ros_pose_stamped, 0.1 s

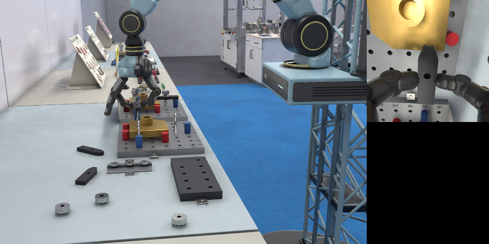R 626 10 95, 0 0 -100, 100 8 0, 21, tips 0 -24 157, 30 97 176, 0 20 160, -30 95 176. Base. Camera 522 1415 427, -4 -96 -27, -100 4 -1
pose: {position: {x: 0.6261, y: 0.0095, z: 0.0952}, orientation: {x: -0.677, y: -0.736, z: 0.000, w: 0.003}}
gripper: {position: 0.0205}
thumb: {thumb_x: 0.0000, thumb_y: -0.0242, thumb_z: 0.1574}
index: {index_x: 0.0303, index_y: 0.0966, index_z: 0.1759}
middle: {middle_x: 0.0000, middle_y: 0.0196, middle_z: 0.1595}
ring: {ring_x: -0.0303, ring_y: 0.0945, ring_z: 0.1761}
base: {forward: 0.0000, left: 0.0000, turn_left: 0.000}

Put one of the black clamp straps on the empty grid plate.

pose: {position: {x: 0.6259, y: 0.0102, z: 0.0814}, orientation: {x: -0.679, y: -0.734, z: 0.000, w: 0.003}}
gripper: {position: 0.0056}
thumb: {thumb_x: 0.0000, thumb_y: -0.0183, thumb_z: 0.1548}
index: {index_x: 0.0303, index_y: 0.0963, index_z: 0.1760}
middle: {middle_x: 0.0000, middle_y: 0.0085, middle_z: 0.1543}
ring: {ring_x: -0.0303, ring_y: 0.0944, ring_z: 0.1761}
base: {forward: 0.0001, left: 0.0000, turn_left: 0.000}
